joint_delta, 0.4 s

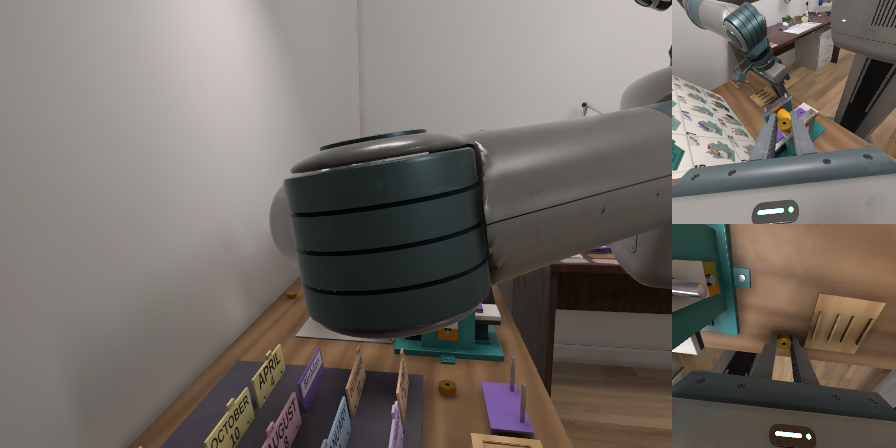R joints 85 32 -103 136 -89 81 -86, 328 -123 16, -25 -4 -97, 17 -99 0, 25. L joints 82 54 -89 118 -42 57 -72, 427 81 165, -39 -77 -50, -89 45 0, 24. Torso joints 664. Camera 281 793 363, 39 -90 -17, -92 -39 -3

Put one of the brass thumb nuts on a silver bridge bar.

R500500500500500500500475 L490493499500497503491476
